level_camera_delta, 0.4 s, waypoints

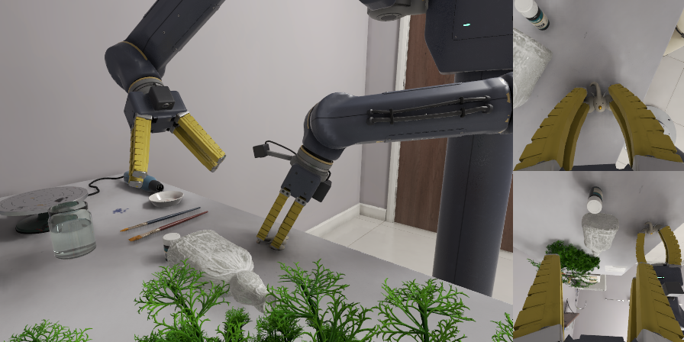R -125 124 500, 41 77 -49, 77 0 64, 110. L 22 263 562, -45 88 13, 27 0 96, 34. Camera 281, -1 24 97, 100 3 0

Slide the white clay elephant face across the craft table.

R500500500 L512507497500521500498
